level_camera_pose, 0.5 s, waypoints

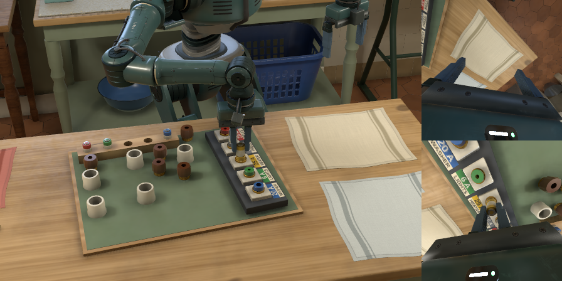R 55 940 1349, 0 100 0, -100 0 -10, 21. L 333 777 1566, 0 100 0, 81 0 59, 110. Base. Camera 1849, -1 56 83, 100 2 0
R514735587500600500400500490021 L583694641500600500581500559110 B500500500

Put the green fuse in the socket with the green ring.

R514730587500600500400500490030 B499500500
